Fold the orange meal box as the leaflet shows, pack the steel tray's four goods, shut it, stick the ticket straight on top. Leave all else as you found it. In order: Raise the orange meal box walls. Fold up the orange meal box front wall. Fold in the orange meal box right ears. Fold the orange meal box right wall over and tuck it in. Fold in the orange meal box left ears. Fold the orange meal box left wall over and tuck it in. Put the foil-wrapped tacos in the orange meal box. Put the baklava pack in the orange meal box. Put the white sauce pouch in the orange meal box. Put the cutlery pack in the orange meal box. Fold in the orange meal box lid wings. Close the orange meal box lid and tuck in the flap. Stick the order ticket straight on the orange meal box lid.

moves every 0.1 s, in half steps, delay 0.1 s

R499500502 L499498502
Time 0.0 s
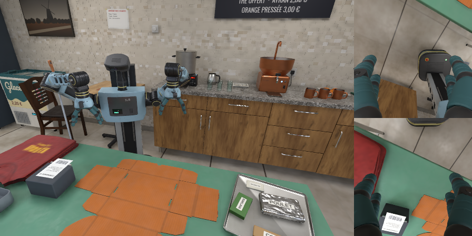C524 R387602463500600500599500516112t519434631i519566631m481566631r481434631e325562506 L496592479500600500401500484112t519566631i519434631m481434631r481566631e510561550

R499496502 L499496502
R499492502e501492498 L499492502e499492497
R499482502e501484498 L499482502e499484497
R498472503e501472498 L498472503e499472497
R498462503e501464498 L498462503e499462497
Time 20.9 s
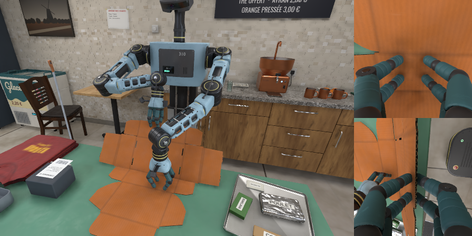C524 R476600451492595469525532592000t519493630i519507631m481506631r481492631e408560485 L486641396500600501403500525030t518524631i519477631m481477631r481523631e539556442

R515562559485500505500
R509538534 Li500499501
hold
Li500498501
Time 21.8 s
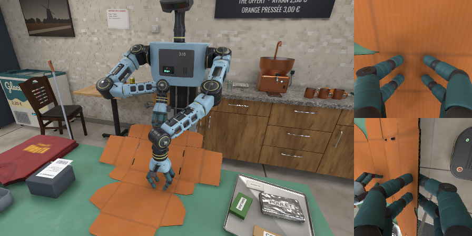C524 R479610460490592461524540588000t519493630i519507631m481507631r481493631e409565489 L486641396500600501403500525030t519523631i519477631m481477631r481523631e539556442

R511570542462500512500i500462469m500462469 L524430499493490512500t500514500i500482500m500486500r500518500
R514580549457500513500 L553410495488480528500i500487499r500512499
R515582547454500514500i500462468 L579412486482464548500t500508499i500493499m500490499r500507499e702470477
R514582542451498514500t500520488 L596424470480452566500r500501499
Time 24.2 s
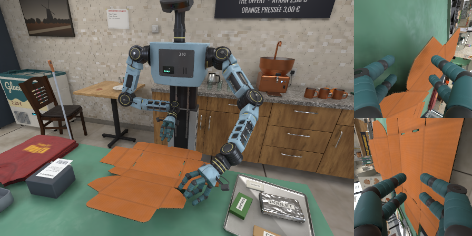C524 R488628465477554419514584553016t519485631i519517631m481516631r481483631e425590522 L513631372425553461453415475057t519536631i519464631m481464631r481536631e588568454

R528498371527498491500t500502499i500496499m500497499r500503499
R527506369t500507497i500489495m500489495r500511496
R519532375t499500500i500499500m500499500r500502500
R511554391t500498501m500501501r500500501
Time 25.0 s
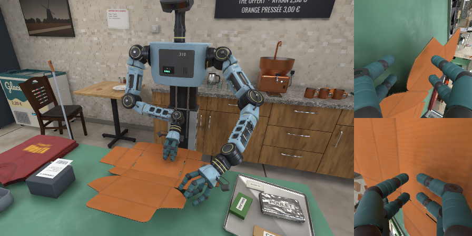C524 R493637435480564426517576562012t519486631i519514631m481513631r481487631e435589508 L513631372425553461453415475057t519536631i519464631m481464631r481536631e588568454

R499520502
R499512502
Ri500502501
Rm500504501
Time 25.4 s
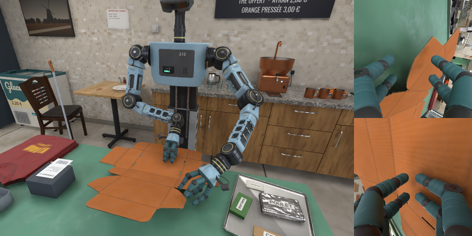C524 R493640435480564426517577562009t519486631i519511630m481511630r481486631e436589508 L513630372425553461453415475057t519536631i519464631m481464631r481536631e588568454

Ri500504502
Ri500505502m500506502
Ri500506503m500507502
Ri500507503
Ri500508503m500508503 L497500501
Rm500509503
Ri500509503
Ri500510503m500510503
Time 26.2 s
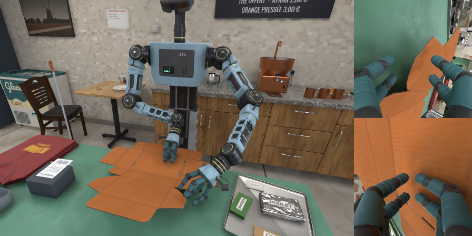C524 R493640435480565426517576562009t519486631i519511630m481511630r481486631e436589508 L513631372425553461453415475057t519536631i519464631m481464631r481536631e588569454

hold
Ri500511503m500511503
hold
Ri500511503m500511503
Ri500512503m500512503 L492502497498502499500
Rm500512504 L480506490494508499500
Ri500512504 L463506484491510499500
Ri500513504m500513504 L451506477
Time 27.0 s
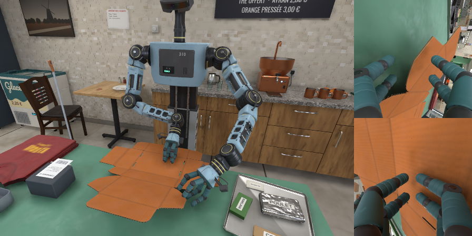C524 R493640435480564426517577562010t519486631i519512630m481512630r481486631e436589508 L510631371424553462452415479057t519536631i519464631m481464631r481536631e584570453

L443502474
L440500472
Ri500513503m500513503 L446484481490508496500
L460458492475522494500
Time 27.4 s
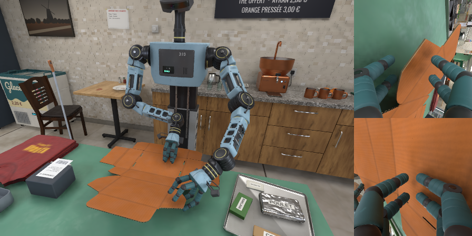C524 R493640435480564426517577562011t519486631i519513631m481513631r481486631e436589508 L503632367423552463452415481057t519536631i519464631m481464631r481536631e577571450

Ri500514503m500514503 L476436509463536491500
L489428521455546489500
L496430528454550488500
Ri500514503 L499440532454552488500
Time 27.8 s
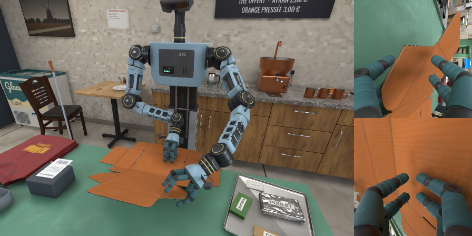C524 R493640435480564426517577562011t519486631i519513631m481513631r481486631e436589508 L498622369419549469445417511057t519536631i519464631m481463631r481536631e578568449

Rm500514503 L499448535455554486500
Ri500515503m500515503 L499456535455556486500m500501500
L503460537456556484500
L505460541457558485500
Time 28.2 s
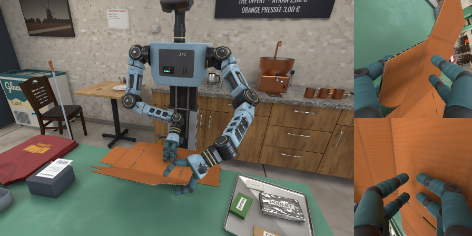C524 R493640435481564426517577562011t519486631i519513631m481513631r481486631e436589508 L498615373416549479447427542057t519536631i519464631m481463631r481536631e581567449

Rm500515504 L509458550460558485500
L513452562463558484500e538468495
Ri500515504 L520446581466558483500
Rm500515504 L528442600470558484500
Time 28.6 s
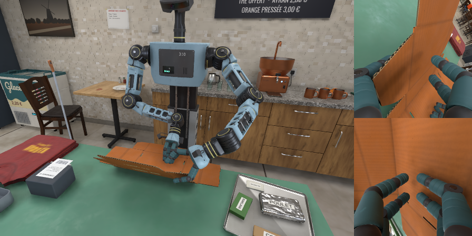C524 R493639435481564426517577562012t519486631i519513631m481513631r481486631e436589508 L500608383416555495460446574057t519536631i519463631m481464631r481536631e587562448

L531448616475560484500i500501500
L535456625476564485500m500501500
Ri500516503 L538472628474564489500m500502500
Rm500516503 L542488625468562494500m500503500
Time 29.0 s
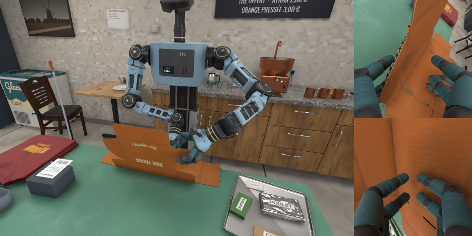C524 R493639435481564426517577562012t519486631i519514631m481514631r481486631e436589508 L505601399422561510480459589057t519536631i519464631m481462631r481536631e596558451

L544504622461558502500m500504500
L544518619455554508500m500505500
L544530615453550511500
L545542610451550514500e559472556
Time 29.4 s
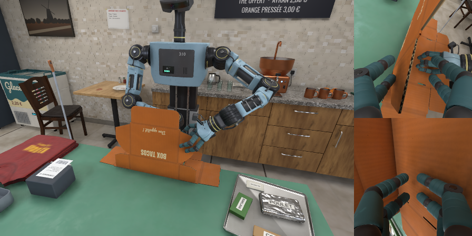C524 R493639435481564426517577562012t519486631i519514631m481514631r481486631e436589508 L512602418426564519508480598056t519536631i519464631m481463631r481536631e606555458

L544554603451548514500m500505499
Rm500516504 L542564595448548515500
L535558576458540511500
L522540549471526508500
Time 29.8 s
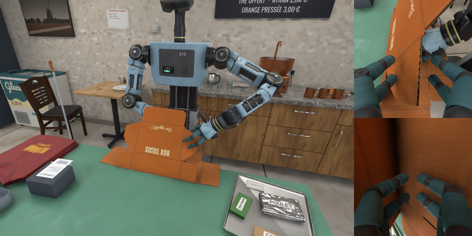C524 R493639435481564426517577562012t519486631i519514631m481514631r481486631e436589508 L518610434426564520534509594056t519536631i519464631m481464631r481536631e615551467

hold
hold
Ri500516504 Lm500502500
hold
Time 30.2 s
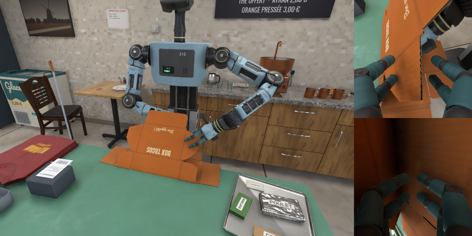C524 R493639435481564426517577562012t519486631i519514631m481514631r481486631e436589508 L520614438426564521541518590056t519536631i519464631m481465631r481536631e617550470

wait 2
L487476475518486494500m500501500
L475452449534472491500
Ri500517503m500516503 L461436422546460486500
L461436407552456485500m500501501
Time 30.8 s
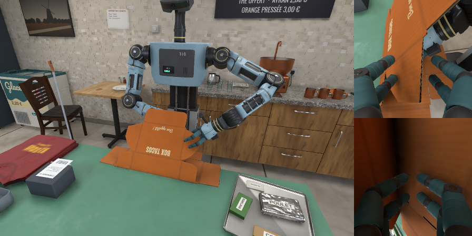C524 R493639435480564426516577562012t519486631i519514631m481514631r481486631e436589508 L518609432426564521531504595056t519536631i519464631m481465631r481536631e615551466

L474446394552454485500m500500501
L496456385552454485500
L526468375548452487500
L551480369544452490500
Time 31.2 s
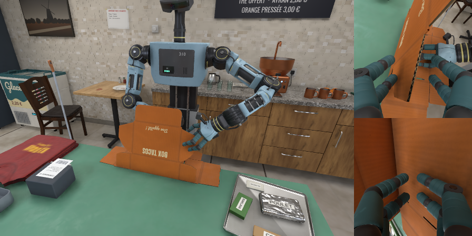C524 R493639435481564426517577562012t519486631i519514631m481514631r481486631e436589508 L515602417426564522510478597056t519536631i519464631m481465632r481536631e609554460

L566492367537448497500m500500499
L569506378529448499500t500494500i500506500m500506499r500494500
L557524446524450484500t500488500i500512500m500512499r500488500e516482505
L536540525524456465500t500488500i500499500r500488500
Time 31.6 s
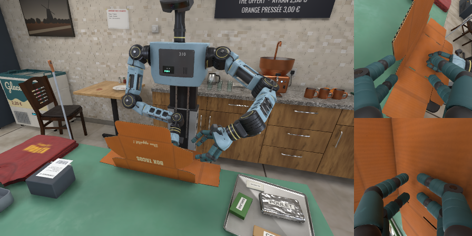C524 R493639435481564426517577562012t519486631i519514631m481514631r481486631e436589508 L525600396423562515484458589052t519534631i519466631m481467631r481534631e604554455

L497548585524458449500t500496500i500506499m500506499r500494499
L458552606526460443500t500488497i500521494m500520494r500480494
L417548596523458441500t500498500i500505500m500502500r500498500
L388542579520456442500i500504501r500500501
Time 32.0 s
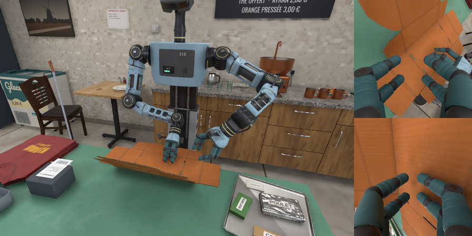C524 R493639435480564426516577562012t519486631i519514631m481514631r481486631e436589508 L525609407439579508453455576027t519521630i519478629m481481629r481519629e609550458

Rm500517503 L371540563517454442500
L369544555513452442500
L382566547508450441500
R500508504 L403590539504448441500
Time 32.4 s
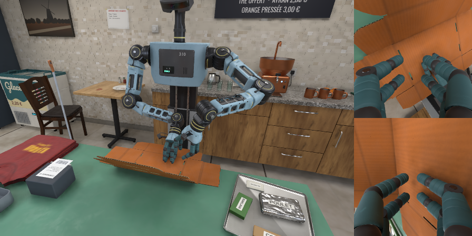C524 R493639435480564426517577562012t519486631i519514631m481514631r481486631e436589508 L504618418468595505422470555030t519523631i519477631m481477631r481523631e590557447

R500496504m500516504 L432614526501448442500
R499476509t500494500i500523502m500523502r500493500 L457624516498450447500e362544492
R499448528i500523502m500523502 L480602509497462460500e400532502
R497426554i500520501m500520501 L493572507e440520505
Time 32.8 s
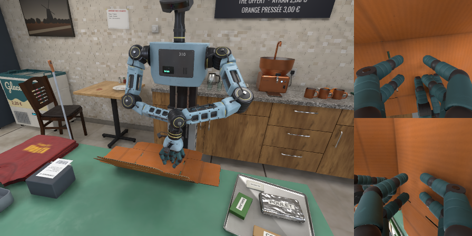C524 R493637435481564426517576562024t519483631i519523633m481523633r481484631e436589508 L496634420493600502406493534030t519523631i519477631m481477631r481523631e573564444

R493432587497500501500i500509500m500509500 L500544504
R486452614492502502500i500490498m500490498r500499500 L501530506
R483476630482502506500i500485498m500485498
R478490637470502510500i500485498m500485498 L502510501
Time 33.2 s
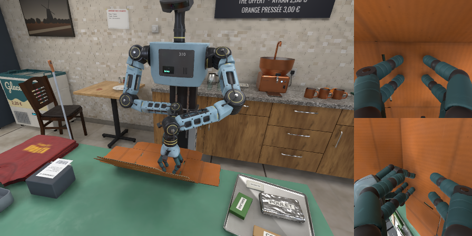C524 R491628448481563425516578561036t519480631i519532633m481532633r481480631e430590512 L495641421500600500404500527030t519523631i519477631m481477631r481523631e565566444

R479496640462502512500 L502510501
R479500640459502512500e483504562
R480520631458502511500e496504559
R482544616458504511500e512508568
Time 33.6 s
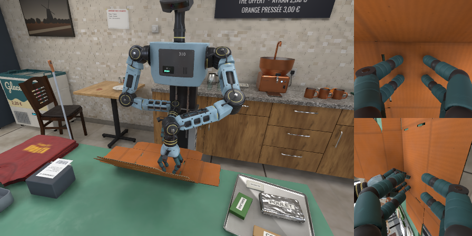C524 R488627469477547415512588546025t519480631i519521631m481521631r481480631e426590523 L495641421500600500404500527030t519523631i519477631m481477631r481523631e565566444

R487580581458502511500e538512557
R492602542460502511500
R492588502471500508500
R489560472
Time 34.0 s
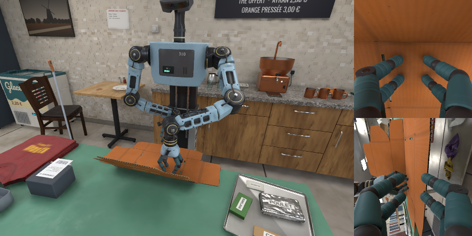C524 R486638481473525407507597524025t519480631i519521631m481520631r481480631e430592532 L495641421500600500404500527030t519523631i519477631m481477631r481523631e565566444

R484532454 Lt499500501r500501501
R483518447t500505500i500495500m500495500r500504500
R488510459 Lm500500501
Rt500505500i500495500m500495500r500504500
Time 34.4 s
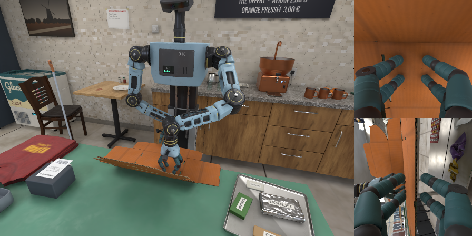C524 R483644473473520406506598519019t519483631i519518631m481518631r481482631e433593529 L495641421500600500404500527030t518522631i519477631m481477631r481522631e565566445

Rt500505500i500495500m500495500r500504500
Rt500505500i500495500m500495500r500504500 Lt500501500r500502500
Rt500505500i500495500m500495500r500504500
Rt500505500i500495500m500495500r500504500
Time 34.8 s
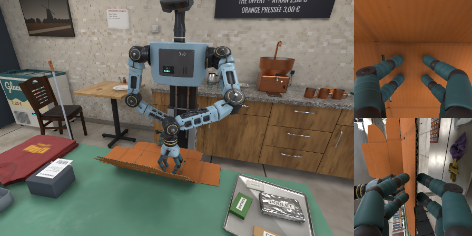C524 R483644472473521406506598520009t519488631i519513631m481513631r481486631e433593528 L495641421500600500404500527030t518523631i519477631m481477631r481523631e565566444

Rt500505500i500495500m500495500r500504500 Lm500499500
Rt500505500i500495500m500495500r500504500 Li500499500
Rt500504500i500497500m500497500r500504500
Rt500500499i500500499m500500499r500504501 Lr500502501
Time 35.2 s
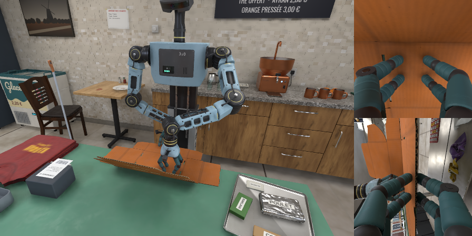C524 R483644472473521406506598520001t519492632i519509632m481509632r481490631e433593528 L495641421500600500404500527030t518523631i519477631m481477631r481523631e565566444

Rt500500499i500500499m500500499r500504500
Rt500502499i500498499m500497499 Li500499501
Rt500513495i500482492m500482492r500514492 Lm500499501
Rt500522488i500469481m500468481r500527482
Rt500527482i500461470m500460469r500536471 Lm500498501
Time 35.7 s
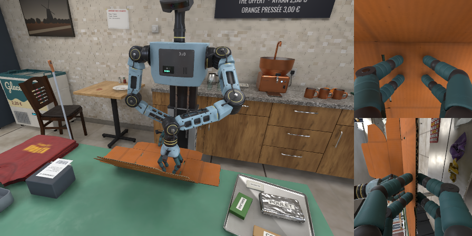C524 R483644472473521406506598520000t519494631i519508631m481508631r481494631e433593528 L495641421500600500404500527030t518523631i519477631m481477631r481523631e565566444

Rm500462470r500534472
Ri500462471r500534473
hold
Rt500525484m500462470r500533474
hold
Lt500501501r500503501
hold
R499498502504500498500t500523485i500465474m500464473r500531477 Lm500497501
R498484499523500493500t500520488i500469479m500468478r500527481
R498468496546502486500t500518490i500472482m500471481r500524484
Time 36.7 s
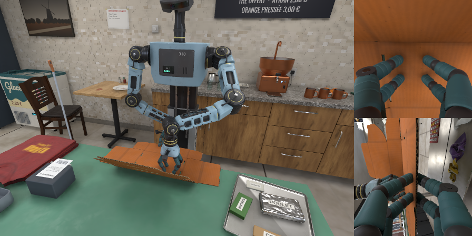C524 R483644472473522406506598521000t519495630i519507631m481507631r481495630e433593528 L495641421500600500404500527030t518523631i519477631m481477631r481523631e565566444

R496454491567502480500t500516492i500474485m500474484r500521487 Lt500502500
R495448485575500478500t500515492i500476486m500475485r500520488e433478494
R493444477576500476500t500514493i500477487m500476486r500518489e444480484
R491440469576500476500m500477487r500517490e459482472 Li500498500
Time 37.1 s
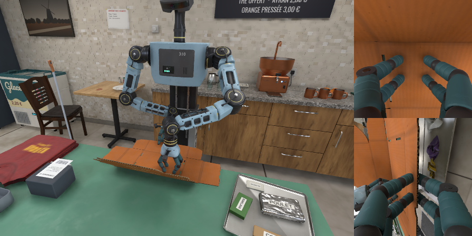C524 R482639471476555420515584553000t519495630i519508631m481508631r481495630e424590529 L495641421500600500404500527031t518524631i519477631m481478631r481523631e565566444

R490442459577500475500t500513494i500478488m500478488r500516491e475488461 Lt500499500r500502501
R488446450577500475500
R488452443577500475500t500512494i500479488r500515492 Li500500499m500496501
R487460438579500476500 Li500501500
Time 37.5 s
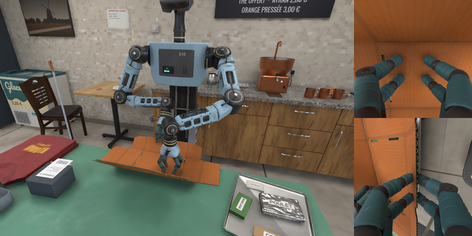C524 R480631465486588454524548584000t519495631i519508631m481508631r481495629e419588522 L495641421500600500404500527032t518524631i519476631m481477631r481523631e565566444

R486470432579500476500i500479489m500479489
R484478431579500476500 Lt500499500
R483488428579500476500i500480489r500515492
R482498430579500476500
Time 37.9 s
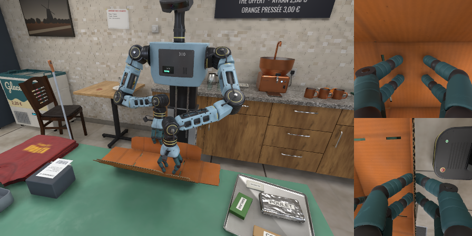C524 R478628457496599490527511596000t519494631i519508631m481508631r481495630e422587513 L495641421500600500404500527031t519523631i519477631m481477631r481523631e565566444

R484510431579502476500e537456384
R485518434579502476500e531436374
R486526439576502476500e540426374
R487532445570504478500e568424382
